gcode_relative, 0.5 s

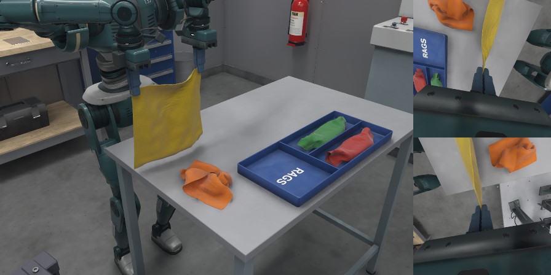R 445 -218 278, -1 0 -100, 100 0 -1, 2. L 438 20 281, 0 -1 -100, -100 0 0, 2. Base. Camera 1282 -706 665, -65 58 -49, 67 74 -2

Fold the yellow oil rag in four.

T1 G91 G1 X23.4 Y8.8 Z5.8 A0.0 B0.0 C0.0 S0.0
T2 G91 G1 X23.9 Y10.6 Z7.0 A0.0 B0.0 C0.0 S0.0
